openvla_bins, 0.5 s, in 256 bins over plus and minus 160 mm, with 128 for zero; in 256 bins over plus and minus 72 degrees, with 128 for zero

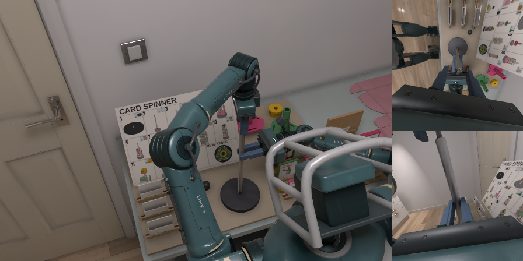R 144 73 1240, -96 26 -13, -28 -69 67, 15. L 133 -18 1142, 7 68 73, -11 -72 68, 42. Base. Camera 1202, -6 -69 -73

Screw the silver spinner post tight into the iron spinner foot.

128 128 128 128 128 128 0 128 142 144 128 128 128 97 128 128 128
